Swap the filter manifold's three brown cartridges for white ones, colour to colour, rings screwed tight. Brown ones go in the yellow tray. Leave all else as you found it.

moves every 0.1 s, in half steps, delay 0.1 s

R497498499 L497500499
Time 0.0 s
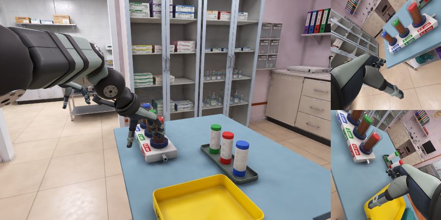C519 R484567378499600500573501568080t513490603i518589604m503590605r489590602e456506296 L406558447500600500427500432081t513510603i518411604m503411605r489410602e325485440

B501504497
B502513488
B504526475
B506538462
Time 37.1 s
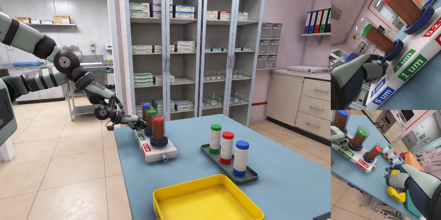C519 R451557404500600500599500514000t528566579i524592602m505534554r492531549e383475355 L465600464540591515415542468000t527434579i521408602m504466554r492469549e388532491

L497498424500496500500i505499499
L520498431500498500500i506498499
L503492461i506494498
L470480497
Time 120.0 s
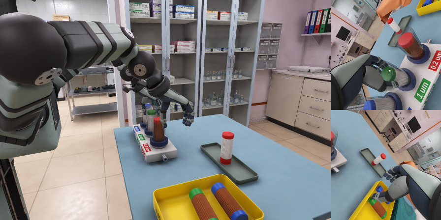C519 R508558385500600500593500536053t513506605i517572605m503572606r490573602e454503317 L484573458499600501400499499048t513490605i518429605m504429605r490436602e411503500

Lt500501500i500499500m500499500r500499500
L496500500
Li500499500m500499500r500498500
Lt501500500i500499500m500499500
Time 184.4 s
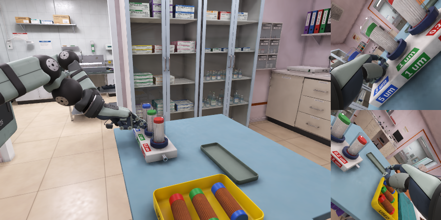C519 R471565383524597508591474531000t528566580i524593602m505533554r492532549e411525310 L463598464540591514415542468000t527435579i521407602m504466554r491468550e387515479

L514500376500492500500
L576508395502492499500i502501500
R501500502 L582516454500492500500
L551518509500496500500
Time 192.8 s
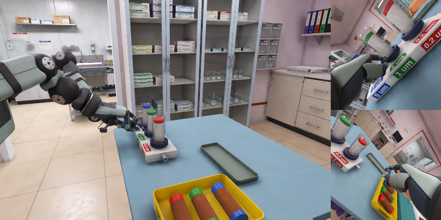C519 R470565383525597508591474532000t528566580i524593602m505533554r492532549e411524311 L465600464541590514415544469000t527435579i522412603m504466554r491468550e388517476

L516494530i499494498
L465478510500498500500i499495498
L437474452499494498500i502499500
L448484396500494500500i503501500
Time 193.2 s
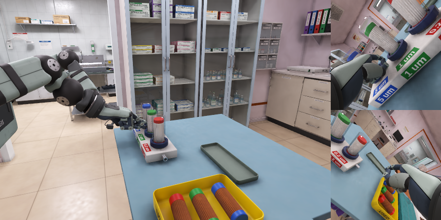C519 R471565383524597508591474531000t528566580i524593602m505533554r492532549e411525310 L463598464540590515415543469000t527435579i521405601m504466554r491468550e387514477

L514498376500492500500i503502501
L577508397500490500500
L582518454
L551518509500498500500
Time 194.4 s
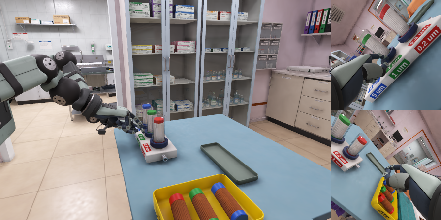C519 R470565383524597508591474531000t528566580i524593602m505533554r492532549e411524311 L461600459541590515415543469000t527435579i526411602m504466554r491468550e389515473

L521488437499492503500i495496499
L571490398503490501500i500499500
L581502424502492499500
L561514489500494500500i502499500
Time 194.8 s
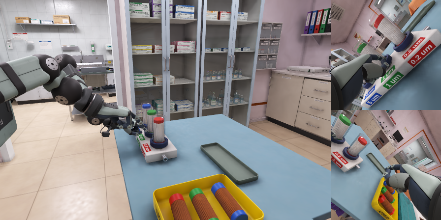C519 R471565382524597509591474531000t528566580i524593602m505533554r492532549e411525310 L471599444539591517417542465000t527435579i523407602m504466554r491468550e393522458

L513514527499498498500
L462506527499502498500e497492530
L436498528499506498500
L434496547500504500500i497503501
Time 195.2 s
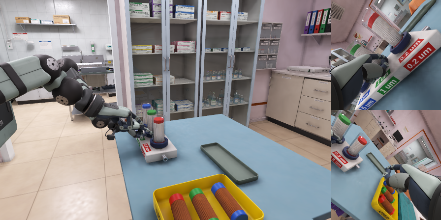C519 R471565383524597508591474531000t528566580i524593602m505533554r492532549e411524310 L469601447539591516416542466000t527435579i531406601m504466554r491468550e392521463

L454496571500502500500i493502501
L481498582500502500500i491499500
L486494555i492496499
L475482508i496496499
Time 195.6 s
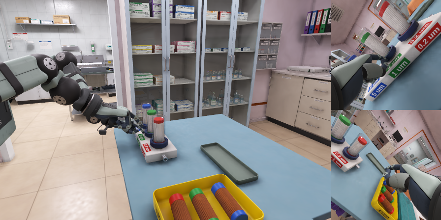C519 R470565383524597508591474532000t528566580i524593602m505533554r492532549e411524311 L462601460540591515415542469000t527435579i523411603m504466554r491468550e389516473

L503482445500494500500i499495499
L556488403502492499500i501497499
L581500410500492500500i502498499e530560419
L569514472500494500500e523562474
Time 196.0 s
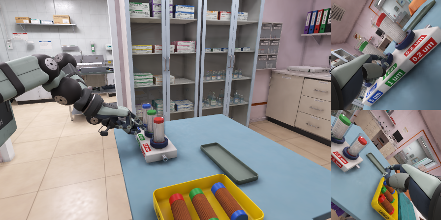C519 R471565382524597509591474531000t528566580i524593602m505533554r492532549e411525310 L470599444539591517416542465000t527435579i523408602m504466554r491468550e392521460

L534518521e512540512
L488510526
L456498514499502498500
L442496519500504500500
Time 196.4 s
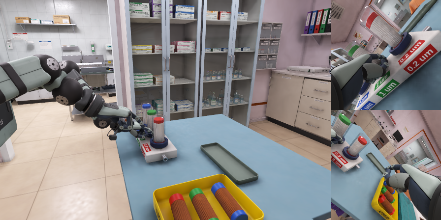C519 R471565383524597508591474531000t528566580i524593602m505533554r492532549e411524310 L471601447539591516416542465000t527435579i528406601m504466554r491468550e393524463

L446498535500504500500i497502501
L457498554i496501501
L474498566500500500500i495500501e486478540
L494498567500502500500i494498500
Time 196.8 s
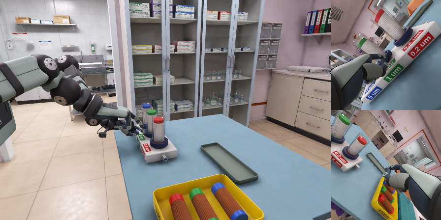C519 R470565382524597508591474531000t528566580i524593602m505533554r492532549e411524310 L462601454539591515415542468000t527435579i527414604m504466554r491468550e390519471

L496496544i495496499
L478484506i495494499
L466480481500498500500i497494498
L475486485i501496498
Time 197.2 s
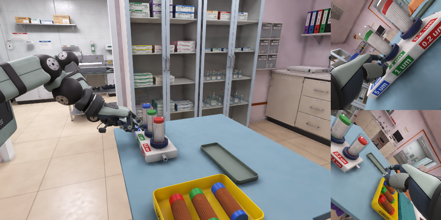C519 R471565383524597508591474532000t528566580i524593602m505533554r492532549e411524310 L459599458540591515415542468000t527435579i521410603m504466554r491468550e388515474

L489496496500498500500i503498499
hold
L497500504i502500500
hold
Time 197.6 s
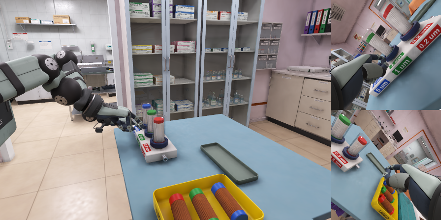C519 R471565383524597508591474531000t528566580i524593602m505533554r492532549e411524310 L458599457539591515415542468000t527435579i524408602m504466554r491468550e389515474

hold
hold
hold
L497500499
hold
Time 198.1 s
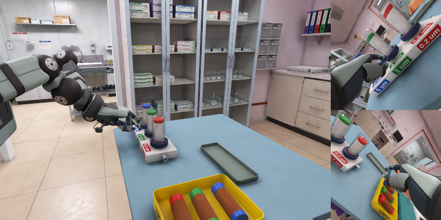C519 R471565383524597508591474531000t528566580i524593602m505533554r492532549e411524310 L458598457539591516415542468000t527435579i524408602m504466554r491468550e389515473

hold
hold
L480478532498500501500
L462458560497500504500
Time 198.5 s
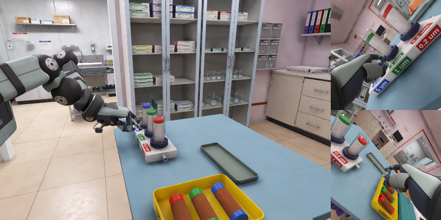C519 R471565383524597508591474531000t528566580i524593602m505533554r492532549e411524310 L458598457539591515415542468000t527435579i524408602m504466554r491468550e387514475

L452448576496500506500
L450448577497502508500
L451446579497502508500
L452448576497502508500e413468583
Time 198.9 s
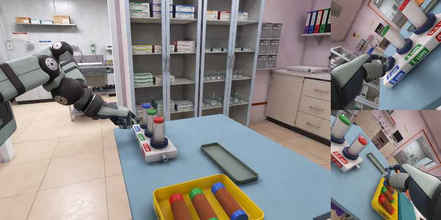C519 R471565383524597508591474532000t528566580i524593602m505533554r492532549e411524310 L448588473535593513413538468000t527435579i524408602m504466554r491468550e373502492

L452448576497502508500
L453448578495502509500
L453448578495500509500
L454448575497500508500
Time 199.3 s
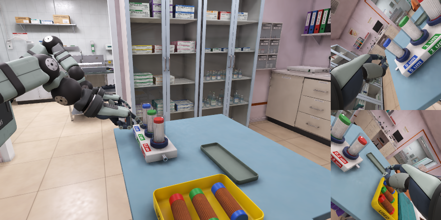C519 R471565383524597508591474532000t528566580i524593602m505533554r492532549e411525310 L439577490530595510411532468000t527435579i524408602m504466554r491468550e352498507

L456448574497502508500
L457450572e411516545
L462460560498500505500
L471470547
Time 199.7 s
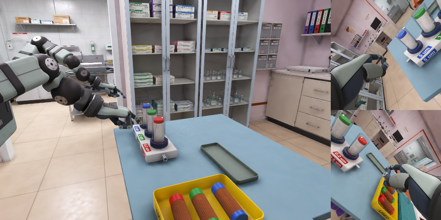C519 R471565383524597508591474532000t528566580i524593602m505533554r492532549e411525310 L429566505526596509409527468000t527435579i524408602m504466554r491468550e333500516

L485482525
hold
L497498499
hold
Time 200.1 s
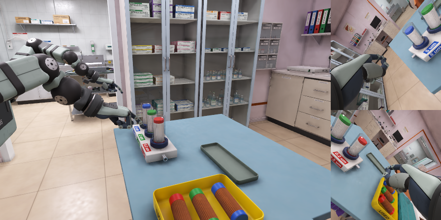C519 R471565383524597508591474531000t528566580i524593602m505533554r492532549e411525310 L427563510524597508409526468000t527435579i524408602m504466554r491468550e329500517

hold
hold
Lt500501502
Lt499513513i498501501m500501510r500502504
Lt494539526i496502502m500492533r500502521
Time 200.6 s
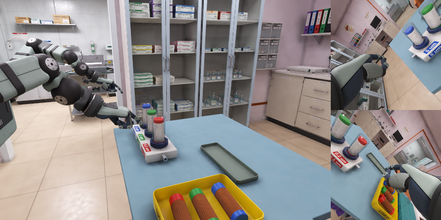C519 R471565383524597508591474532000t528566580i524593602m505533554r492532549e411525310 L427563510524597508409526468000t527437583i524408602m504467556r491469550e329500517

Lt490563523i494503502m499465548r499477548
Lt488560512m499445539r498446548
Lt490543500m499451519r498445530
Lt494522496
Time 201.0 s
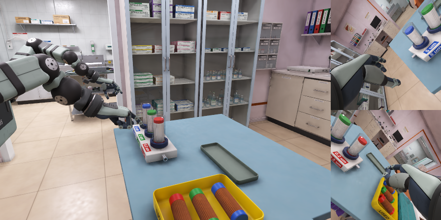C519 R471565383524597508591474531000t528566580i524593602m505533554r492532549e411525310 L427563510524597508409526468073t516501606i518411604m503421606r490428604e329500517

Lm500490499r500484498
Lr500491498
hold
hold
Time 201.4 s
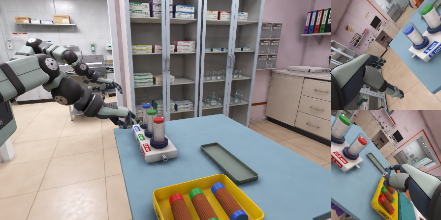C519 R471565383524597508591474531000t528566580i524593602m505533554r492532549e411525310 L427563509524597508409526468081t513511603i518411604m503411605r489410602e329500517

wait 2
Rt500499502
Rt499487514i498499501m500499510r500498504
Rt495463525i495498502m500508534r500499524
Rt490437523i494497502m499535548r498517547
Rt488438511m500555539r498547548
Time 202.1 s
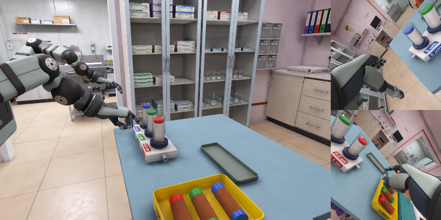C519 R471565383524597508591474531005t525545598i521592603m503534576r492528563e411525310 L427563509524597508409526468081t513511603i518411604m503411605r489410602e329500517

Rt489456500m499549519r497558529
Rt493478496r500539508
Rm499510499r500518499
Rr500509498
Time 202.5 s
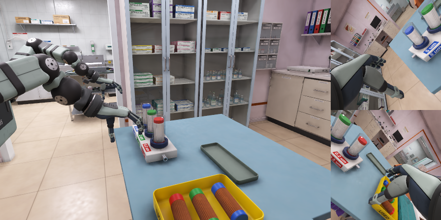C519 R471565383524597508591474531080t513492604i518590604m503587606r490583603e411525310 L427563509524597508409526468081t513511603i518411604m503411605r489410602e329500517

Rr500506499
Rm500501500
hold
hold
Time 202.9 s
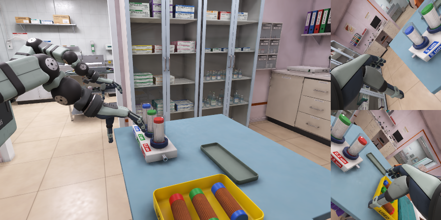C519 R471565383524597508591474531080t513490603i518590604m503590605r490590602e411525310 L427563509524597508409526468081t513511603i518411604m503411605r489410602e329500517

hold
hold
hold
hold
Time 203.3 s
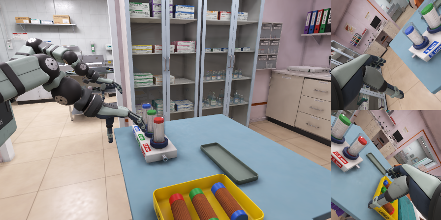C519 R471565383524597508591474531080t512490603i518590604m503590605r490590602e411525310 L427563509524597508409526468081t513511603i518411604m503411605r489410602e329500517

hold
hold
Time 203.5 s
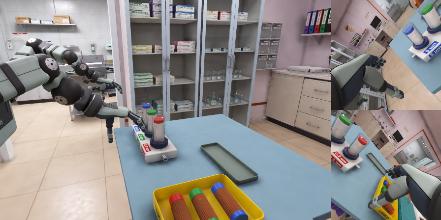C519 R471565383524597508591474531080t512490603i518590604m503590605r490590602e411525310 L427563509524597508409526468081t513511603i518411604m503411605r489410602e329500517

hold
hold
hold
hold
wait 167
done
